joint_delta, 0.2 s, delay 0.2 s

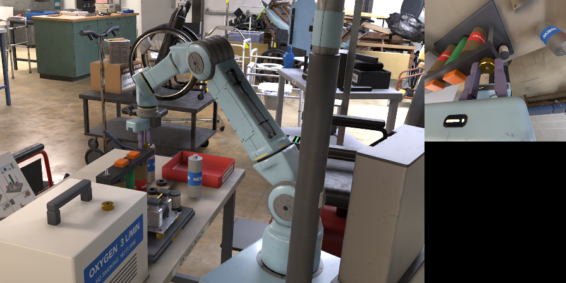R joints -6 36 -17 84 -9 73 141, 626 -42 242, -1 0 -100, 9 -100 0, 25. Torso joints 497. Base. Camera -420 925 735, 59 -74 -32, -77 -64 4

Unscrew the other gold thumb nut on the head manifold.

R543500577487449501232495 B500500500
